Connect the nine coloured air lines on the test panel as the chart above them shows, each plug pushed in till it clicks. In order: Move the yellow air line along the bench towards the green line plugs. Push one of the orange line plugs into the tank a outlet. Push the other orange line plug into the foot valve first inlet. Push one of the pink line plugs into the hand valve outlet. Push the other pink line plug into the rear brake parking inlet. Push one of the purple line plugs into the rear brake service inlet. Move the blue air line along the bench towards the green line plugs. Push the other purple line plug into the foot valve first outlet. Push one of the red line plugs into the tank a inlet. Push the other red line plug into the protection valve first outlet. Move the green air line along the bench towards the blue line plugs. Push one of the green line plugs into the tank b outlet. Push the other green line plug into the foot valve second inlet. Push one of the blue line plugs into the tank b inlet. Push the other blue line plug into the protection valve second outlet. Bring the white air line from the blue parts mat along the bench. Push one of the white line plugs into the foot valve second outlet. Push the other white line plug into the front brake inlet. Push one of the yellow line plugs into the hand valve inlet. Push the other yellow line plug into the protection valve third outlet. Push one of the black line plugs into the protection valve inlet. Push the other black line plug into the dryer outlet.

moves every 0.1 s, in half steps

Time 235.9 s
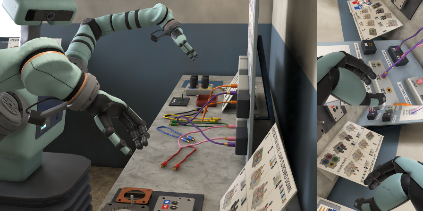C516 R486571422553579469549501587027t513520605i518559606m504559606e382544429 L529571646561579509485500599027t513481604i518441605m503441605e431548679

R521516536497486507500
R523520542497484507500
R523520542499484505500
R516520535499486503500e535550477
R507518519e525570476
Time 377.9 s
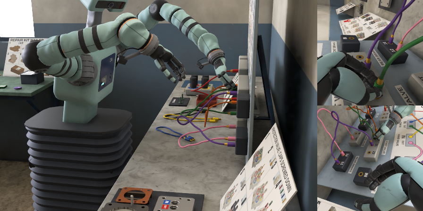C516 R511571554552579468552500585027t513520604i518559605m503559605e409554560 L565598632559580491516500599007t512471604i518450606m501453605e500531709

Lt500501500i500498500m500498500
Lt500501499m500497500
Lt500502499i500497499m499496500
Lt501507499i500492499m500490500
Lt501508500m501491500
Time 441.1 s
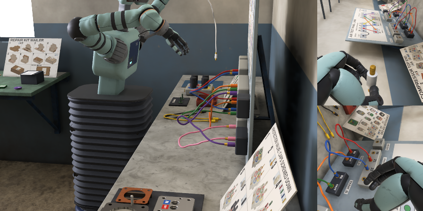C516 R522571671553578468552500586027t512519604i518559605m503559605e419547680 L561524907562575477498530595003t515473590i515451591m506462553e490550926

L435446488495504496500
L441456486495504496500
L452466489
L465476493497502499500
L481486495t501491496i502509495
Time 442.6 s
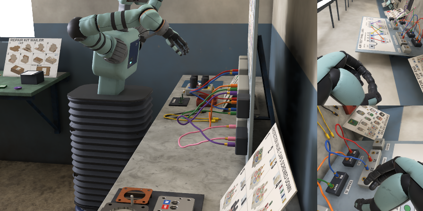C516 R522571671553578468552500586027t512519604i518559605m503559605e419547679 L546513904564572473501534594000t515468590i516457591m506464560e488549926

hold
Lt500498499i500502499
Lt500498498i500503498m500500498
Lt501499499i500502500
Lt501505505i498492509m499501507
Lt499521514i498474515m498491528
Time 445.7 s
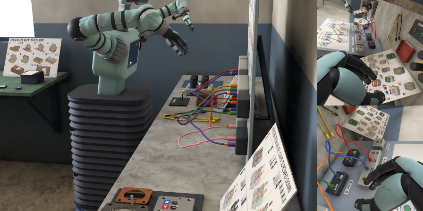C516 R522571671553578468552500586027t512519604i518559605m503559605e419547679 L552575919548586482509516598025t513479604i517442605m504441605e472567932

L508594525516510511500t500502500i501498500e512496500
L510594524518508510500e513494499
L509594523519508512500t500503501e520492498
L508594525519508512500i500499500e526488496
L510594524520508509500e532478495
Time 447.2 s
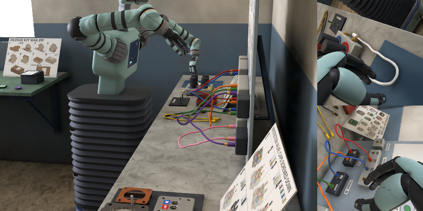C516 R522571671553578468552500586027t512519604i518559605m503559605e419547680 L558650936523596513532480593028t513481605i518441605m504441605e504563924

hold
L499496498
hold
hold
hold
L492518498496506500500
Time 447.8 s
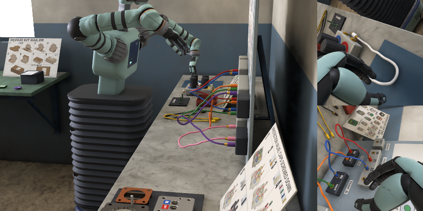C516 R522571671553578468552500586027t512519604i518559605m503559605e419547680 L558650936524596513532480592028t513481605i518441605m504441605e504563924

L488540495490512499500
L492546498488514500500
L496540500488514500500
L498528501
L498518501
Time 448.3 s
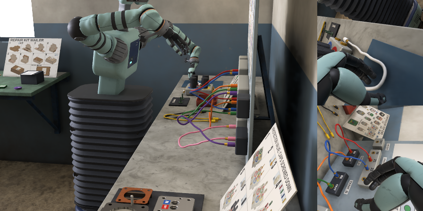C516 R522571671553579468552500586027t512519604i518559605m503559605e419547680 L557661936524597502542488590028t513481605i518441605m504441605e511572922

L497510499
L497504499
hold
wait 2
Lt500494499i500504500m500505500
Lt500494499
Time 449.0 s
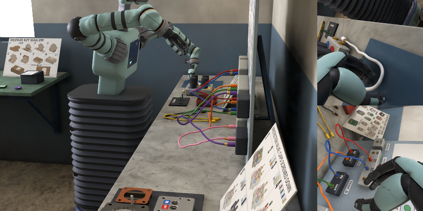C516 R522571671553578468552500586027t512519604i518559605m503559605e419547680 L557663936524597502542487590027t513481605i518441605m504441605e512573922

Lt500495500m500505500
Lt500497500i500504500m500505500
Lt500497500m500505500
Lt500496500i500504500m500505500
Li500504500m500505500
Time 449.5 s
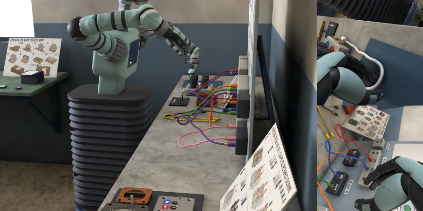C516 R522571671553578468552500586027t512519604i518559605m503559605e419547680 L557663936524597502542487590014t513474604i518447605m504449605e512573922

Lt500497500i500504500m500505500
Lt500496500i500504500m500505500
Li500504500m500505500
Lt500495500i500504500m500506499
Lt499494500i500505500m500507499
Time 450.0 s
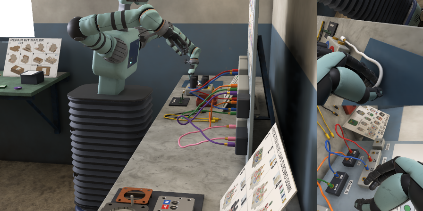C516 R522571671553578468552500586027t512519604i518559605m503559605e419547680 L557663936524597502542487590005t513471605i518452605m503455606e512573922

Li500505500m500507499
Lt499498499i500507499
Li500508498m500503498
hold
Lt501479493i498510496m501508496
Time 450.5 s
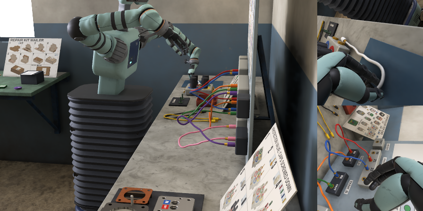C516 R522571671553578468552500586027t512519604i518559605m503559605e419547680 L557663936524597502542487590004t513474606i519456606m503458607e512573922

Lt504465484i497518490m502513493
Lt506456475i497525485m502517490
hold
hold
hold
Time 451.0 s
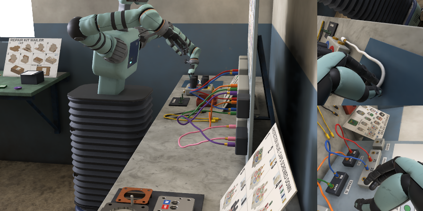C516 R522571671553578468552500586027t512519604i518559605m503559605e419547680 L557663936524597502542487590000t512470605i517456606m503460606e512573922

hold
hold
Lt506459475
L497494499
L498478497500502500500
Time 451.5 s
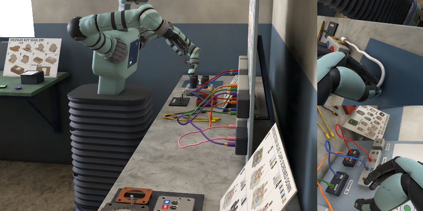C516 R522571671553578468552500586027t512519604i518559605m503559605e419547680 L557663936524597502542487590000t512469605i517456606m503460606e511573922

L499458494498502501500
L498438489497502499500
L497422488496502498500
L495414484496504498500
L495414480497504499500
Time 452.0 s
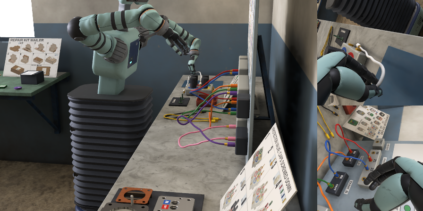C516 R522571671553578468552500586027t512519604i518559605m503559605e419547680 L557646933526597500544488589000t512469605i517456606m503460606e503563925

L495414475496504500500
L493416469495504499500
L493418465495504499500
L490420459495504499500
L490424455495504499500
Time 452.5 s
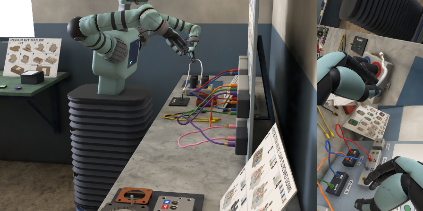C516 R522571671553578468552500586027t512519604i518559605m503559605e419547680 L555625925527596497547490588000t512469605i517456606m503460606e490557928

L489426451493504500500
L489430446493506500500i497527484
L490432443495506499500
L489432442495506499500
L487434443493506500500
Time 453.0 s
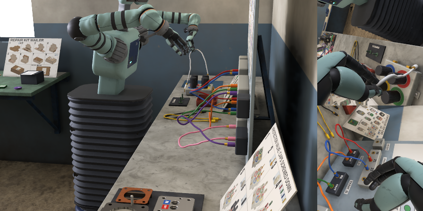C516 R522571671553578468552500586027t512519604i518559605m503559605e419547679 L553604909529595491551493586000t513469605i518456606m503460606e483555929

L487434443493504500500
L488434440495504499500
L486434441495506499500
L487434443492506498500
L485434444492504498500
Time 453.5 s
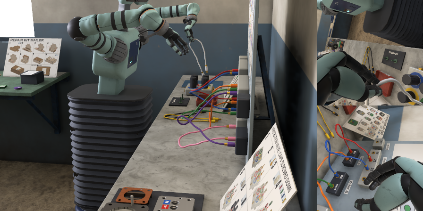C516 R522571671553578468552500586027t512519604i518559605m503559605e419547679 L550588894530594486554495584000t513469605i518456606m503460606e482555929

L483434445495504499500
L484434446495506499500
L484436446
L486442453495504499500
L487448459
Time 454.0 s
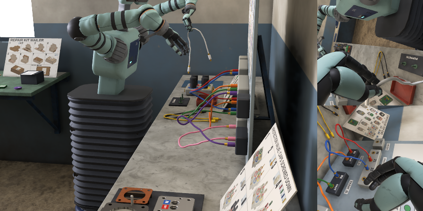C516 R522571671553578468552500586027t512519604i518559605m503559605e419547679 L546570878530593480558498582000t513469605i518456606m503460606e486553928

L489458469497502499500
L491470477497502499500
L493482488
L496492498
L498498501
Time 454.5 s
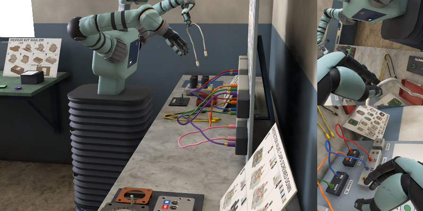C516 R522571671553578468552500586027t512519604i518559605m503559605e419547680 L544563872530593479559499581000t513469605i518456606m503460606e488552927

hold
hold
hold
hold
hold
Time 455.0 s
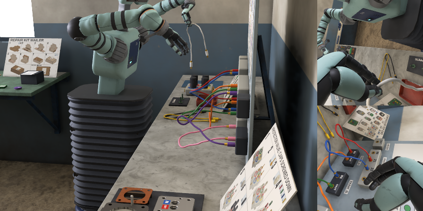C516 R522571671553578468552500586027t512519604i518559605m503559605e419547680 L544563872530593478559500581000t513469605i518456606m503460606e488552927

hold
hold
hold
hold
hold
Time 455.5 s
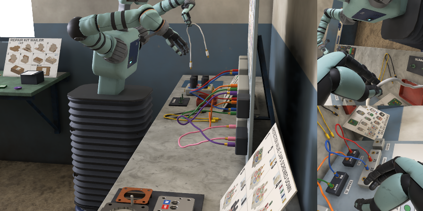C516 R522571671553578468552500586027t512519604i518559605m503559605e419547680 L544563872530593478559500581000t513469605i518456606m503460606e488552927

hold
hold
hold
hold
hold
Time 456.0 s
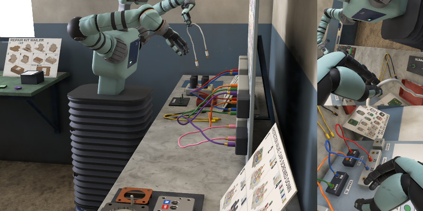C516 R522571671553578468552500586027t512519604i518559605m503559605e419547680 L544563872530593478559500581000t513469605i518456606m503460606e488552927

hold
hold
hold
hold
hold
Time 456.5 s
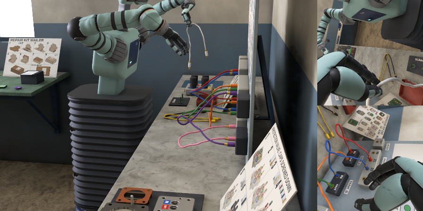C516 R522571671553578468552500586027t512519604i518559605m503559605e419547680 L544563872530593478559500581000t513469605i518456606m503460606e488552927

hold
hold
hold
hold
hold
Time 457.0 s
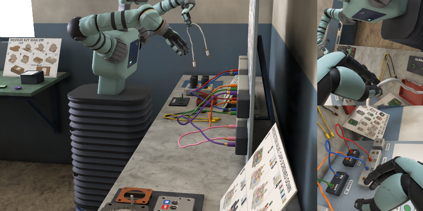C516 R522571671553578468552500586027t512519604i518559605m503559605e419547680 L544563872530593478559500581000t513469605i518456606m503460606e488552927

hold
hold
hold
hold
hold
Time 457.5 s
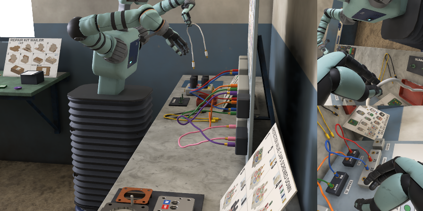C516 R522571671553578468552500586027t512519604i518559605m503559605e419547680 L544563872530593478559500581000t513469605i518456606m503460606e488552927

hold
hold
hold
hold
hold
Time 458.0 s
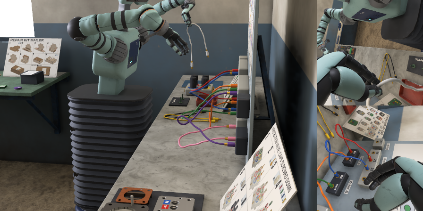C516 R522571671553578468552500586027t512519604i518559605m503559605e419547680 L544563872530593478559500581000t513469605i518456606m503460606e488552927

hold
hold
hold
hold
hold
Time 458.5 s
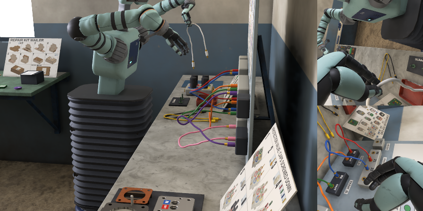C516 R522571671553578468552500586027t512519604i518559605m503559605e419547680 L544563872530593478559500581000t513469605i518456606m503460606e488552927

hold
hold
hold
hold
hold
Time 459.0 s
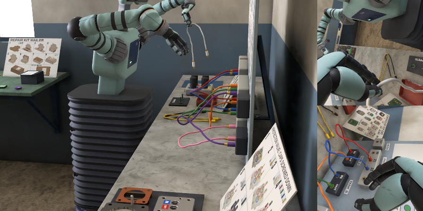C516 R522571671553578468552500586027t512519604i518559605m503559605e419547680 L544563872530593478559500581000t513469605i518456606m503460606e488552927

hold
hold
hold
hold
hold
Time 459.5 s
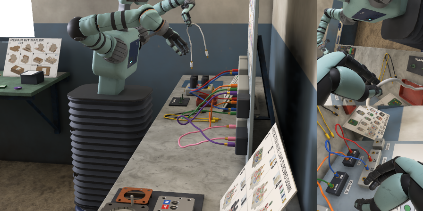C516 R522571671553578468552500586027t512519604i518559605m503559605e419547680 L544563872530593478559500581000t513469605i518456606m503460606e488552927

hold
hold
hold
hold
hold
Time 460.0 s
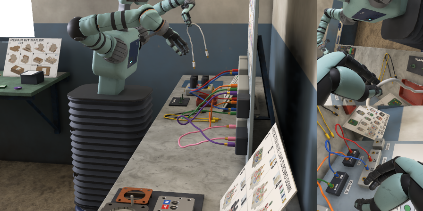C516 R522571671553578468552500586027t512519604i518559605m503559605e419547680 L544563872530593478559500581000t513469605i518456606m503460606e488552927

hold
hold
hold
hold
hold
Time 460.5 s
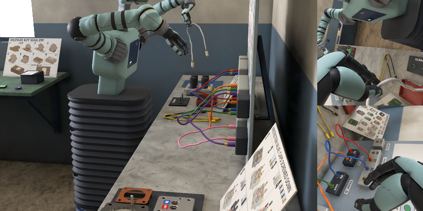C516 R522571671553578468552500586027t512519604i518559605m503559605e419547680 L544563872530593478559500581000t513469605i518456606m503460606e488552927

hold
hold
hold
hold
hold
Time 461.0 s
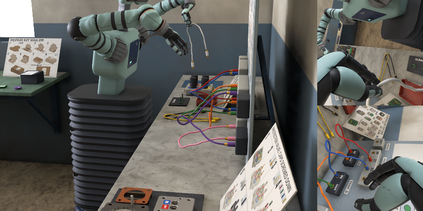C516 R522571671553578468552500586027t512519604i518559605m503559605e419547680 L544563872530593478559500581000t513469605i518456606m503460606e488552927

hold
hold
hold
hold
hold
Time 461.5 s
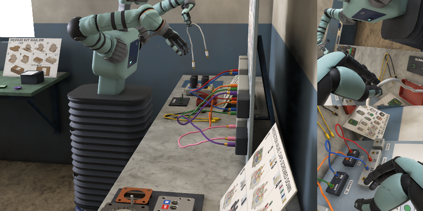C516 R522571671553578468552500586027t512519604i518559605m503559605e419547680 L544563872530593478559500581000t513469605i518456606m503460606e488552927

hold
hold
hold
hold
hold
